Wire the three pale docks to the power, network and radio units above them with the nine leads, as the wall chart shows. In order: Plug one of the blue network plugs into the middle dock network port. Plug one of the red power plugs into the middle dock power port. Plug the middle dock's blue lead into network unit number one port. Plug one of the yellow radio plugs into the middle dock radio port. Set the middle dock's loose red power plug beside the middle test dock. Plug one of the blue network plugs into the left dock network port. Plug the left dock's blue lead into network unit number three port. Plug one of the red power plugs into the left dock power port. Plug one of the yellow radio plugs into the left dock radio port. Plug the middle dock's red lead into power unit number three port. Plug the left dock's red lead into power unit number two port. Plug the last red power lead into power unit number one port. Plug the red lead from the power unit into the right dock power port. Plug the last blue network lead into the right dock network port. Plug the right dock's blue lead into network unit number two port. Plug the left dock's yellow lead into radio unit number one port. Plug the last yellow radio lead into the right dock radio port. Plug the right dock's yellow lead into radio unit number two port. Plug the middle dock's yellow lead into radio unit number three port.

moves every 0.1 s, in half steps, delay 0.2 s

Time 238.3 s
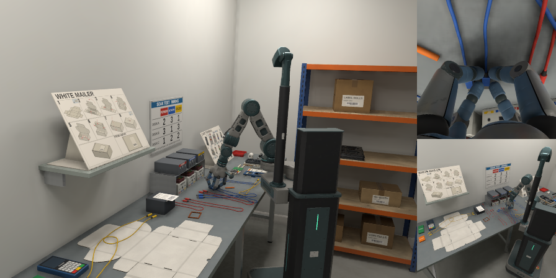C511 R509672763475594523403476492016t500483657i517500657m500518657r482500657e557546746

Rt500504500i496500500r499500500
Rt500498500i496500500m500501500r499500500
Rt500505497i492500496m500491495r510500495
hold
Rr510500496
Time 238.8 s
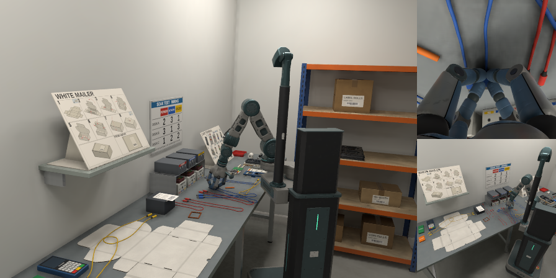C511 R509672763475594523403476492010t500486657i512500657m500515658r484500658e557546746

Rt500505498i493500496m500490495r511500495
Rt500505498i492500496m500489495r513500495
Rt500505498i491500495m500488494r514500494
Rt500506498i490500495m500486494r515500493
R500502500t500505497i490500494m500485492r516500491
R498494501t500506497i489500494m500484492r517500491
R497482502500498500500t500507496i488500493m500483490r518500490
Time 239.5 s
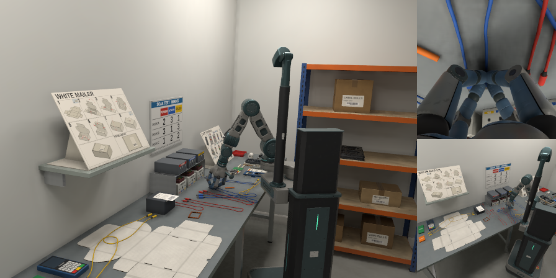C511 R509672763475594523403476492005t500491655i509500655m500514658r484500658e557546745

R492470506501492502500i487500492m500481490r520500489
R484466512501486502500t500508496i486500492m500480489
R469464522500476500500t500509495i485500491m500479488r522500488
R458466530500470500500t500510495i484500490m500478487r523500487
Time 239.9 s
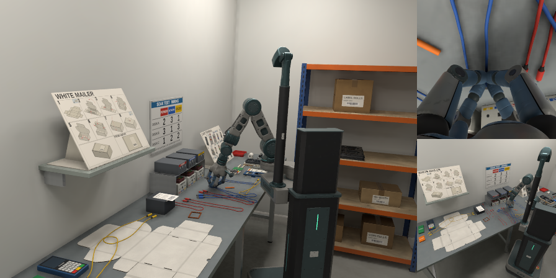C511 R508668763474594522404476489005t500491655i509500655m500514658r484500658e560545746

R451472537501466502500t500510494i483500489m500477486r524500486
R448484537500466503500t500511493i481500488m500476485r525500485
R450498533500474503500t500512493i480500487m500475484r526500484
R458510527501482502500t500513492i479500486m500474483r527500483
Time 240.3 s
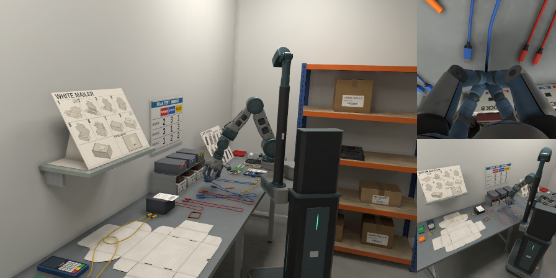C511 R500662769470594517408476470005t500491656i509500655m500514658r485500658e564544753

R467518516m500473483r529500482
R477522509t500514491i477500484m500471481r530500481
R489514505498500501500t500515491i476500484r531500480
R497504502t500516490i475500482m500469479r532500479
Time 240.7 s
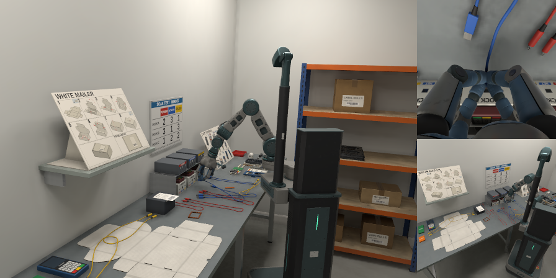C511 R491663774467593513413475457005t500491655i509500655m500514658r485500658e559547759

Rr533500478
Rt500517489i473500481m500468478r534500477
R499500498i473500480m500467477r534500476
R490500503500498500500t500518488i472500479m500466476r535500475
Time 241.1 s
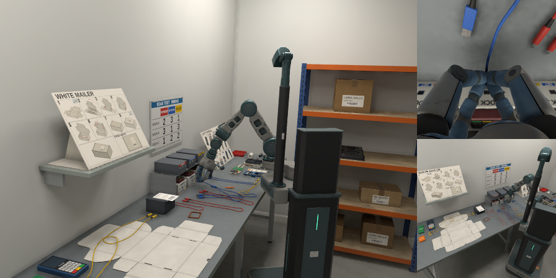C511 R489665775466593512413474457005t500491655i508500655m500514658r485500658e557549760

R479500505500496500500t500519488i471500478m500465475r536500474
R477500506t500520487i470500477m500464474r537500473
R483500507t500520486i469500476m500463472r538500472
R486500505t500521486i468500475m500462471r539500471
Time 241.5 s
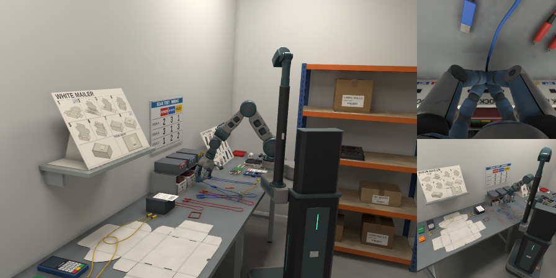C511 R487665775466593512414474456004t500491655i508500655m500514658r485500658e556550760

R488500504t500521485i468500474m500461470r540500470
R491500501t500522485i467500473m500460469r541500469
Rt500523484i466500472m500460468r541500468
Rt500523483i465500470m500459466r542500466
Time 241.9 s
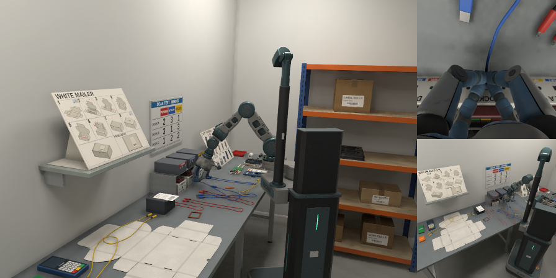C511 R484665777467594512414475456004t500491655i508500655m500514658r485500658e554551761

Rt500524483m500458466r543500465
R496500501t500524482i464500468m500457464r544500464
R494500502501498502500t500525481i463500467m500457463r544500462
R491500501i462500466m500456462r545500462
R490500503t500526480i462500465m500455461r546500460
R485498503i461500464m500454460r547500459
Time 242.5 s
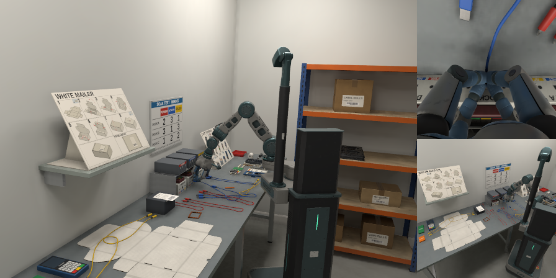C511 R484665777466593512414475455004t500491655i508500655m500514658r485500658e554551761

R485500503t500527479i460500463m500454459r547500458
R482500505i460500462m500453458r548500457
R479500505t500528477i459500460m500453456r548500455
R476500507501500504500t500529477i458500459m500452455r549500454
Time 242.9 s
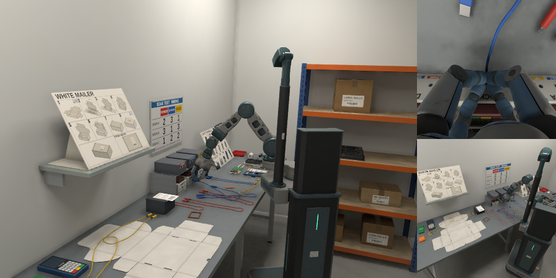C511 R483665777467594512414475455004t500491655i508500655m500514658r485500658e553552761

Ri458500458m500451453r550500453
Rt500530476i457500457r550500452
Rt500530475i457500456m500450451r551500451
Rt500531474i456500454m500450450r551500449
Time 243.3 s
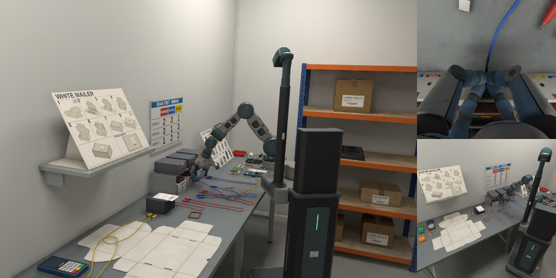C511 R481665778467593512414475455004t500491655i508500655m500514658r485500658e552552761

hold
R490500503
R496500501
R500500497
R505498497
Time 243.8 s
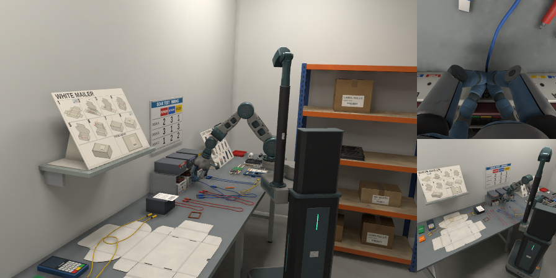C511 R481665778466593512414475455004t500491655i508500655m500514658r485500658e552552761

R505498497
hold
R505498497
hold
Rt500530475i457500456m500450451r551500451
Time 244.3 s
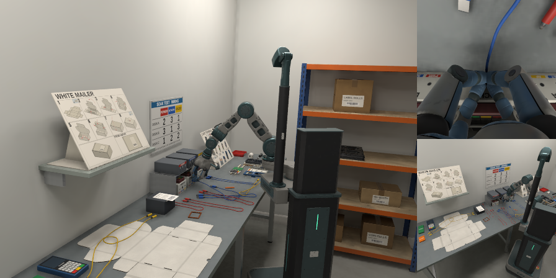C511 R482665778465593512415474455004t500491655i508500655m500514658r485500658e553552761

Rt500522483i466500470m500459466r542500465
Rt500503496i490500492m500483489r518500488
Rt500489502i510500502m500504499r497500499
Rt500487503i514500503m500507500r494500499
Rt500486504i515500504m500508500r493500500
Rt500495502i508500502m500505501r495500501
Ri502500500r499500500
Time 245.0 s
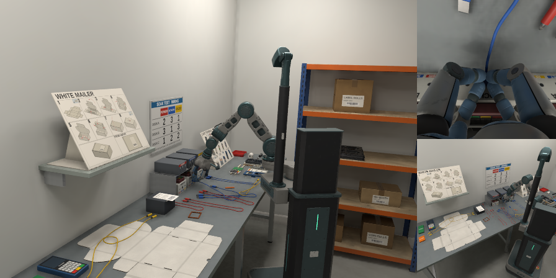C511 R482665777465593512415474455015t500483656i514500656m500516657r483500657e553551761

R503498500t500502500i498500500
R510486497t500509496i486500494m500487494r513500494
R519472492t500503500i497500500m500497500r503500500
R524466478499504498500t500509496i487500493m500486493r513500494
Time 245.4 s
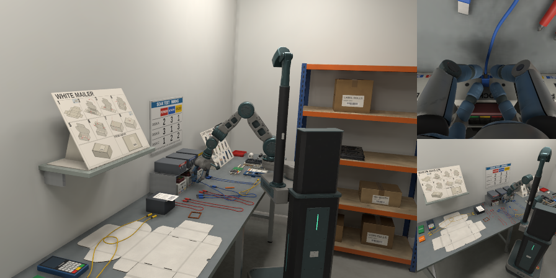C511 R482665777465593512415474455025t500478658i522500658m500522658r479500657e553551761

R528468463499510498500t500498501i503500502m500504502r496500502
R534476437500518497500i505500502
R541484420500522497500r494500503
R543494411500524497500m500503502r497500502
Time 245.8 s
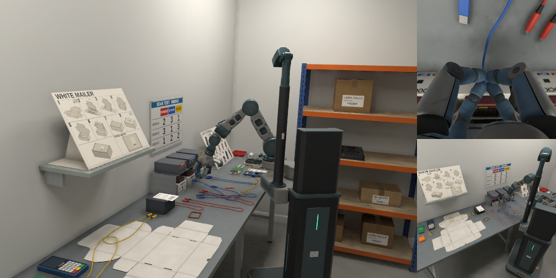C511 R487658773466593513413474458008t500486655i512500654m500512654r488500654e560546758

R540500418499524498500e513486435
R533502433498520497500
R526502450500514497500
R516502474500508497500
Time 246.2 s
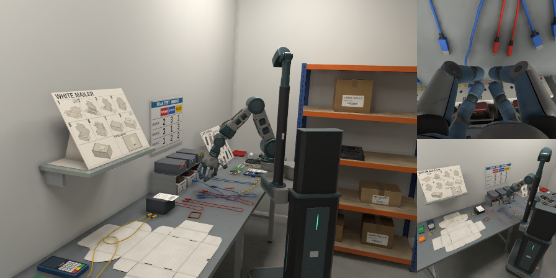C511 R496657756469594518407475473018t500482657i518500657m500519657r481500657e564542745

hold
hold
hold
R502520499493500490500
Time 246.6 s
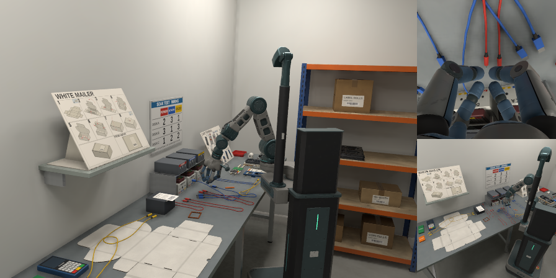C511 R499657749472594520405476480019t500481657i518500657m500519658r481500658e565542740

R505540497485500479500
R503552498482500474500
R505550497481500477500
R506540498486500483500
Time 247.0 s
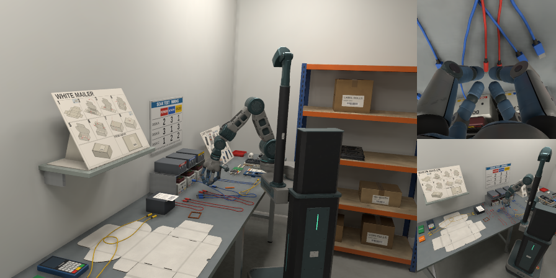C511 R500661748479597515403482481019t500481657i518500657m500519658r481500658e561544741

R503532500493500490500
R500526500
R500522497
R500512500498500501500
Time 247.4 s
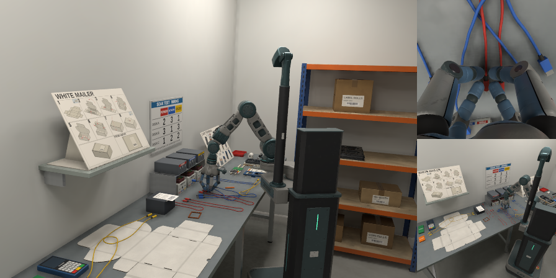C511 R501670748493600505402494482019t500481657i518500657m500519658r481500658e551549745

Rt500500501
R500506500i501500501
R500506500t500499501
hold
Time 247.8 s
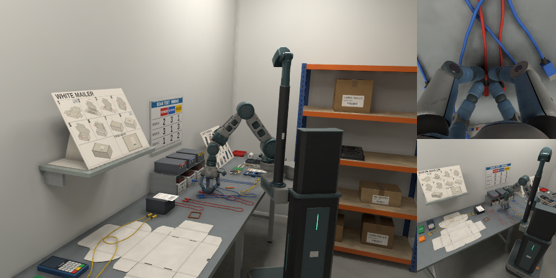C511 R501673747493600505402494482018t500482657i518500657m500519658r481500658e550551745

Rt500498501i501500501
R500500500
R500496500t500503501i497500501m500495500r505500500
R500496500i496500501
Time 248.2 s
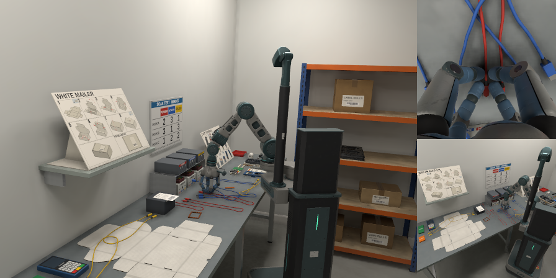C511 R501673747493600505402494482017t500483657i518500657m500519658r481500658e550551745

Rt500505500i495500500m500494500r505500500
Rt500506500i494500500m500494500r505500500
Rt500506500i494500500m500494500r505500500
Rt500506500i494500500m500494500r506500500
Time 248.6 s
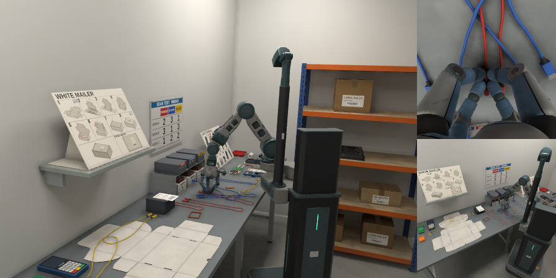C511 R501672747493600505402494482010t500486658i514500658m500514658r485500658e550550745

Rt500507499i493500499m500493499r506500499
Rt500508499i491500499m500492499r508500499
Rt500509498i490500498m500491498r508500499
Rr509500498
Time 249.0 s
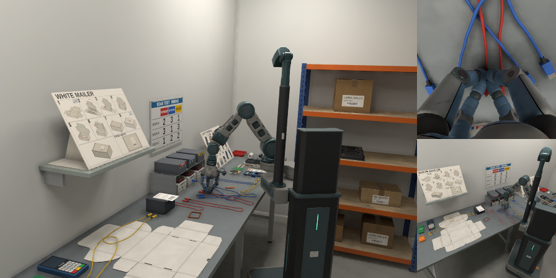C511 R501672747493600505402493482003t500489660i512500660m500511659r489500659e550550745

Rt500515492i480500489m500481490r518500490
Rt500531480i459500469m500460470r539500471
Rt500542466i445500446m500447447r552500448
Rt500544462i443500438m500445440r554500441
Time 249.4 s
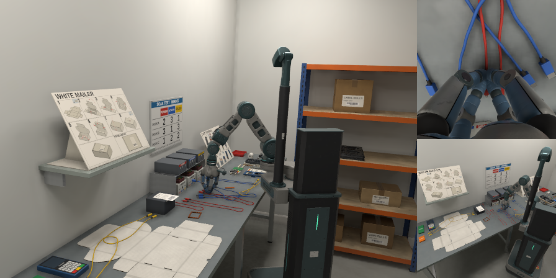C511 R501671747492600505402493482000t500490661i511500661m500509661r490500661e551550745

Ri444500439
R501498502t500543463i444500439
R503486500
R502474499
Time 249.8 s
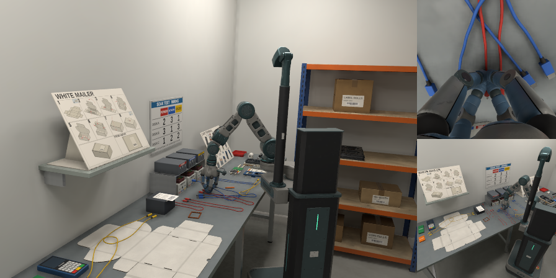C511 R501672747493600505402493482000t500492660i509500661m500508660r491500660e551550745

R503466498
R503470498
R502482499
hold
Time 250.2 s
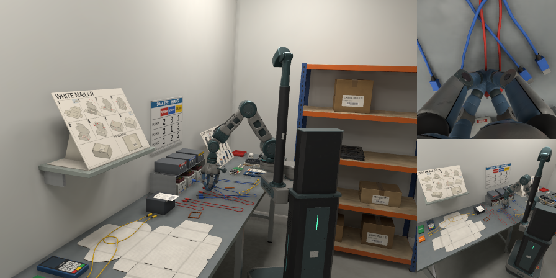C511 R502667747492600505402493482000t500492660i509500661m500508660r491500660e554548745

hold
hold
R490492514499494498500
R478486531499488498500
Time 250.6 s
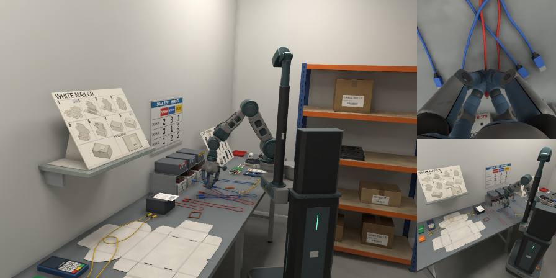C511 R502665747493600505402494482000t500492660i509500661m500508660r491500660e555547745

R466484549499484498500
R458486559499482498500
R455490561498480497500
R456496558498482497500
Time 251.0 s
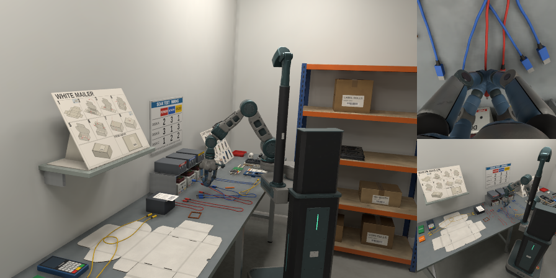C511 R498663753493600504403495475000t500492660i509500661m500508660r491500660e554548749

R462506544499488498500
R468516528500492500500
R475520517
R483520510
